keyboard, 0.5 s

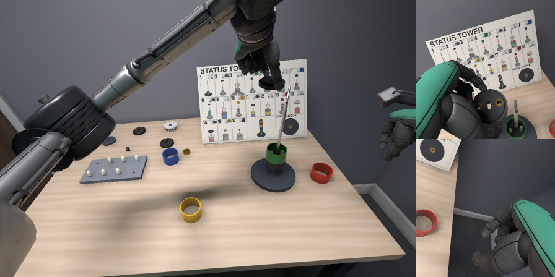R 402 334 353, 0 100 0, 36 0 93, 13, tips 15 27 124, 15 66 125, 7 44 74, -10 40 66, -22 40 59. L 133 172 433, 40 91 5, 13 0 -99, 34, tips 15 -14 124, 15 -81 126, 7 -45 64, -10 -42 57, -22 -41 52. Base. Head 22 28. Camera 1263, -4 61 79, 100 7 0

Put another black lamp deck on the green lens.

R> x1 L> d39 f5 w3 q1 x15
